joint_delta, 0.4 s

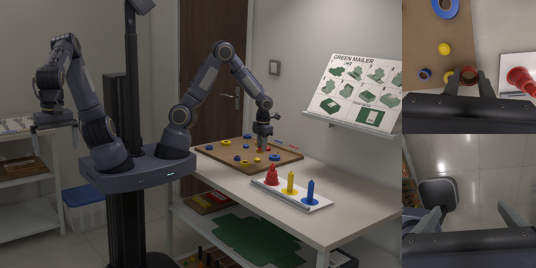R joints 33 -10 3 102 -17 78 -28, 281 -429 326, 0 0 -100, 0 -100 0, 110. L joints 37 15 -30 107 -2 41 15, 220 550 122, 0 0 -100, 98 -19 0, 32. Torso joints 540. Base. Camera 1526 -768 754, -77 56 -30, 59 81 1

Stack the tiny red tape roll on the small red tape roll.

L348537531466440535654490 B500500500
